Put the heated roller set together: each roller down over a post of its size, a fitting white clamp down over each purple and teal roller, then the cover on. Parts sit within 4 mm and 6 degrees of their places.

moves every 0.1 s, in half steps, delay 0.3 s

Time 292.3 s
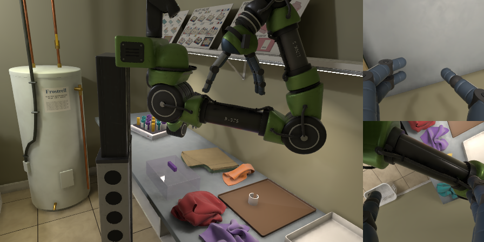C518 R533525410500600500599500515126t500425646i512574647m488574647e579549401 L530646678500600501493499600052t500535645i512466646m488466647e496621588

L591508399498516500500
L589506397498516498500
L585506395498516498500
L581506392500518498500
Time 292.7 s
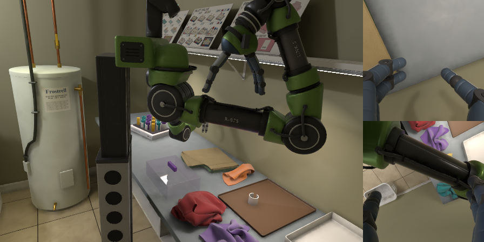C518 R533525410500600500599500515126t500425646i512574647m488574647e579549401 L548647663499600501502499600052t500535645i512466646m488466647e501624579

L577508390500518500500
L573508386500518500500
L571506384498518500500
L564508380498518500500
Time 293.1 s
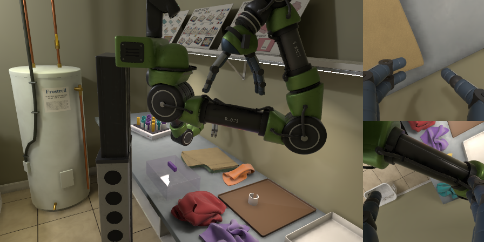C518 R533525410500600500599500514126t500425646i512574647m488574647e579549401 L564648645500600500511500599052t500535645i512466646m488466647e504626571

L558508378498520500500
L554508376498522498500
L548508375498522498500
L544508373498522500500
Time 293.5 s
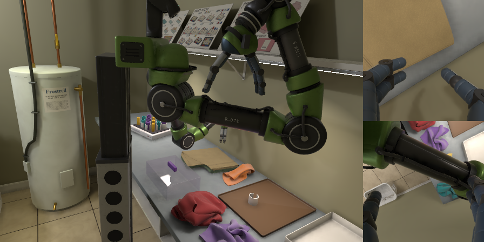C518 R533525409500600500599500515126t500425646i512574647m488574647e579549401 L576650625499600501522500598052t500535645i512466646m488466647e506627563

L538508371500522500500
L532508369500524500500
L528508367498524500500
L524506367498524498500
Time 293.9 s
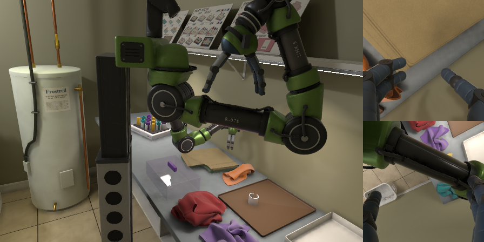C518 R533525409500600500599500515126t500425646i512574647m488574647e579549401 L586651603500600500535500594052t500535645i512466646m488466647e506629556

L518508367498524500500
L512508366498528500500
L506508366498534500500
L502508366498542500500
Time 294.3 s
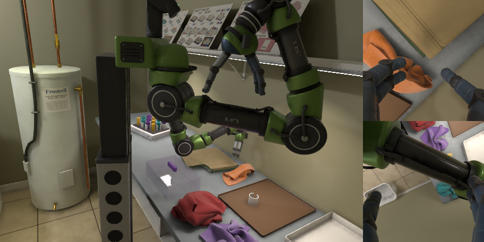C518 R533525409500600500599500514126t500425646i512574647m488574647e579549401 L592653580499600501548500588052t500535645i512466646m488466647e505630549

L496508366498546500500
L492508366498546500500
L486508366498546500500
L484510370498546500500
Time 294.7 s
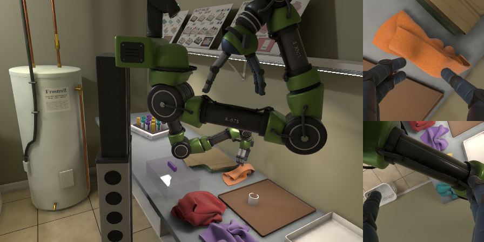C518 R533525409500600500599500515126t500425646i512574647m488574647e579549401 L594654557499600501564500577052t500535645i512466646m488466647e502631543

L484510374498548500500
L489512384498548498500
L493514390498544500500
L501522394498532500500
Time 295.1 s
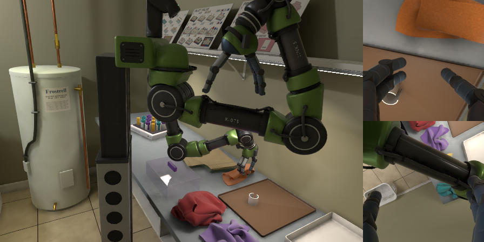C518 R533525409500600500599500515126t500425646i512574647m488574647e579549401 L592656533499600501582500557052t500535645i512466646m488466647e499631538

L509526396498520500500
L513526412
L514522436
L509514466
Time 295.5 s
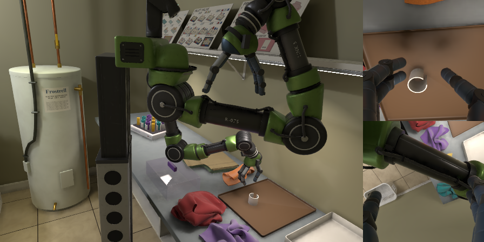C518 R533525409500600500599500515126t500425646i512574647m488574647e579549401 L592659513499600501594500533052t500535645i512466646m488466647e498631535

hold
hold
hold
hold
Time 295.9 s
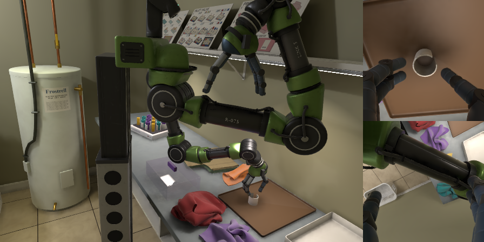C518 R534525409500600500599500514126t500425646i512574647m488574647e579549401 L594663500499600501596500530052t500535645i512466646m488466647e502630530

L502510504
L504522506498500498500
L502532508
L498534506
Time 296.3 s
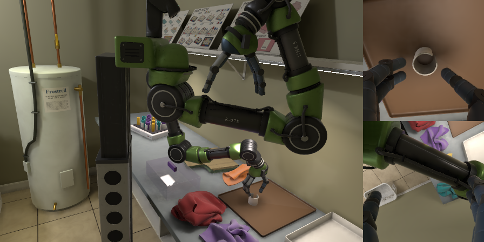C518 R533525409500600500599500515126t500425646i512574647m488574647e579549401 L594663500499600500595500530052t500535645i512466646m488466647e502630530

L498524504
L498516502t500496500i500504500m500504500
Li500505500m500505500
L498504502t500496500m500505500
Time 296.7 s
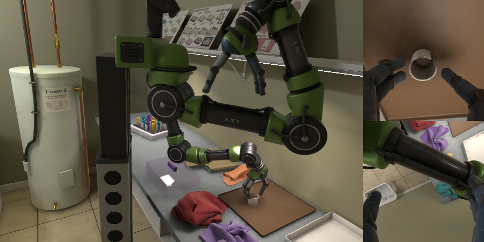C518 R533525409500600500599500514126t500425646i512574647m488574647e579549401 L595668501500600500596500530052t500535645i512466646m488466647e501630531

Lt500496500i500505500m500505500
Lt500496500i500505500m500504500
Lt500496500m500503500
Lm500503499
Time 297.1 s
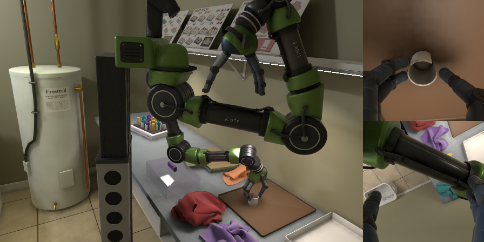C518 R533525409500600500599500515126t500425646i512574647m488574647e579549401 L595670501500600500596500530045t500532645i512470647m488470647e501630531

Lt500492498i500505498m500507498
L498496500t500489497i500508498m500509498
L498482502
L498462504t500489497i500509498m500510498
